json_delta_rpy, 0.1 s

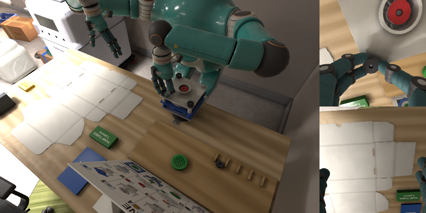R 439 -220 957, 0 0 -100, 0 100 0, 126, tips 0 -75 146, 12 74 147, -12 74 147. L 472 96 888, 0 0 -100, 37 93 -1, 13, tips 0 15 145, 12 -15 146, -12 -15 146. Base. Camera 882 392 1406, -51 -40 -77, -55 83 -7

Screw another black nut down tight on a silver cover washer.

{"left": {"position": {"x": 0.8, "y": -0.5, "z": 0.0}, "rotation": {"roll": 0.1, "pitch": -0.2, "yaw": -12.0}, "grip": 0.00}}
